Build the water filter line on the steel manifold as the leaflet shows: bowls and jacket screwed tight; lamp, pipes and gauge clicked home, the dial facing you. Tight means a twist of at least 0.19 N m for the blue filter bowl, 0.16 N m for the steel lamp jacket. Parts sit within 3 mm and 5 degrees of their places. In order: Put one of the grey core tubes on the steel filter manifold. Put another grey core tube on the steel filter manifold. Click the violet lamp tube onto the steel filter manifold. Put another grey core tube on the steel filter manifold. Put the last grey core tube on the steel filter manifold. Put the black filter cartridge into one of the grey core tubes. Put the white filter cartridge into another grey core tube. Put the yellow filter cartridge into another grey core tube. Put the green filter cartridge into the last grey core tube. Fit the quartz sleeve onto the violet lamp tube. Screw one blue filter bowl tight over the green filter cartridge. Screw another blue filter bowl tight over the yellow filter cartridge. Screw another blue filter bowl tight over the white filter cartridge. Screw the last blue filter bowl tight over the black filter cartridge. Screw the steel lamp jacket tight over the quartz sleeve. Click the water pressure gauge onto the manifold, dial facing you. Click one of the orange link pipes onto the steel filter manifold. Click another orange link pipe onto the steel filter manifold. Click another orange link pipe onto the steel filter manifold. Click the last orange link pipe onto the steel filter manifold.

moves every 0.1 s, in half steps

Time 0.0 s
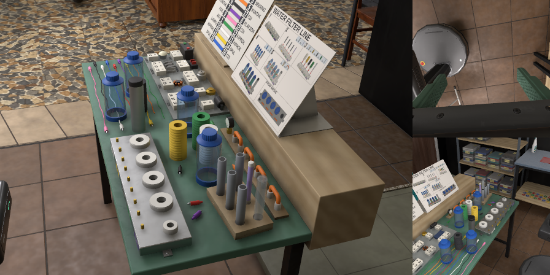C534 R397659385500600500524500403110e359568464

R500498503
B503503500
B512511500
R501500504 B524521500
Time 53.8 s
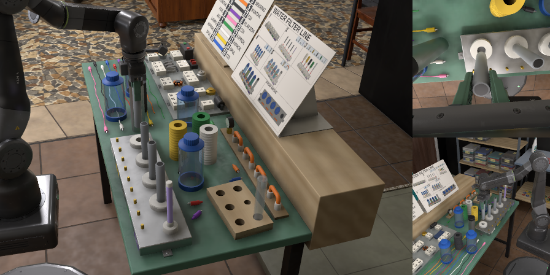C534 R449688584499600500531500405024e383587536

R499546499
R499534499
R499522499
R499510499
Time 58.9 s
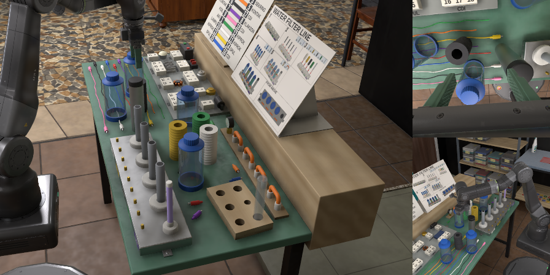C534 R442680638500600500531500405080e389598564

R491510568
R493518558
R494526541
R495530524
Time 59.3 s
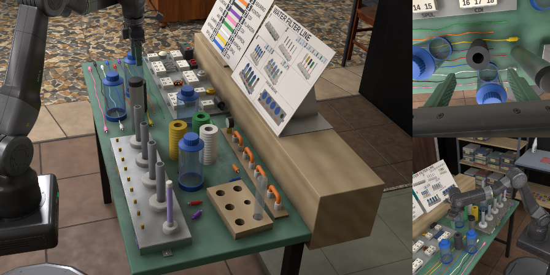C534 R441685650500600500531500405080e391604574

R497526511
R498520504
R499510499
hold
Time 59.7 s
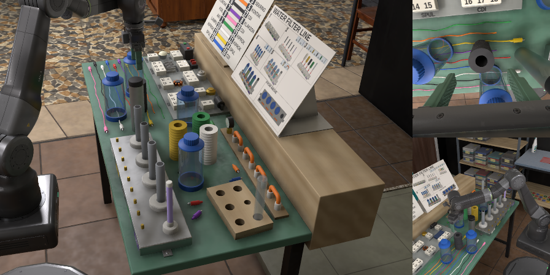C534 R441689651500600500531500405080e391605576

hold
hold
R500512497
R500528497
R501548499
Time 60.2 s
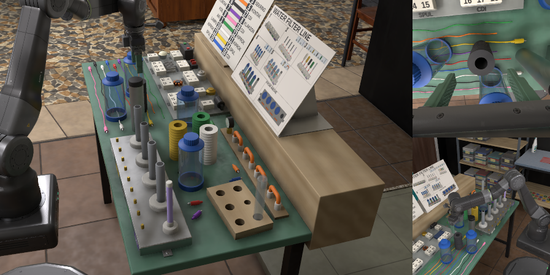C534 R441693651500600500531500405080e392606577

R499560499
R499564499
R500562497
R500552497
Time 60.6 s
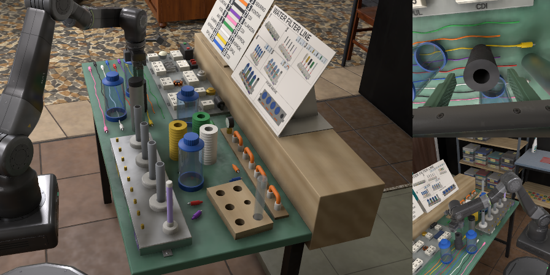C534 R441708651500600500531500405080e393609581

R497540497
R497528497
R499520499
hold
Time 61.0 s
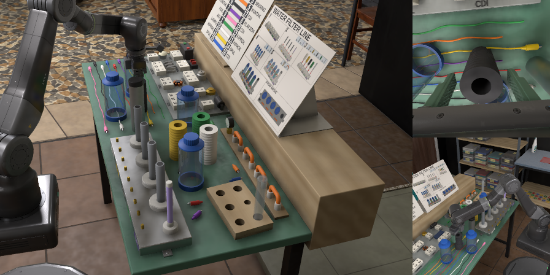C534 R441714651500600500531500405080e394611583

hold
R500498497500500500474
hold
hold
hold
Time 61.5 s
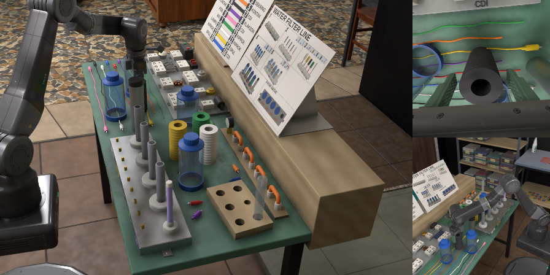C534 R441714651500600500531500405067e395611584

hold
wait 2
R499498499501500499496
hold
hold
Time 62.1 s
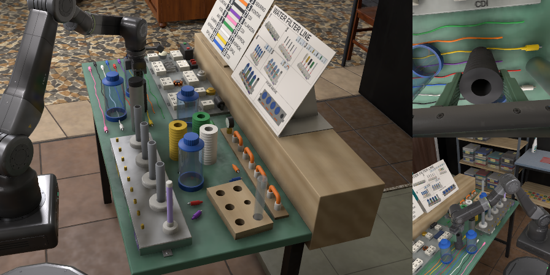C534 R441714651501600500531500405057e394611584

R499484499500500500505
R499464499
R497438497
R497418497
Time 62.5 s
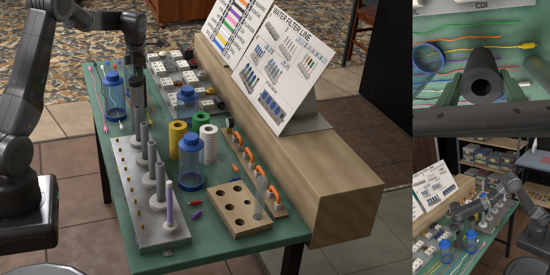C534 R441707651501600500531500405057e393609581

R500402497
R500394497
R499396499
R499402499
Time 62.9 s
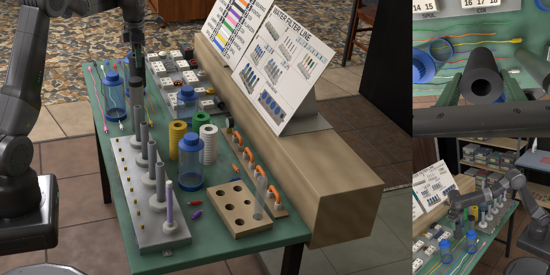C534 R441685651501600500531500405057e391604576

R500416497
R500428494
R499438490
R502444485
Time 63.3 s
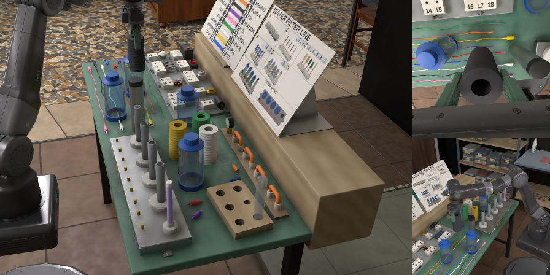C534 R441669650501600500531500405057e390602573

R504450478
R504454472
R505458463
R508462455
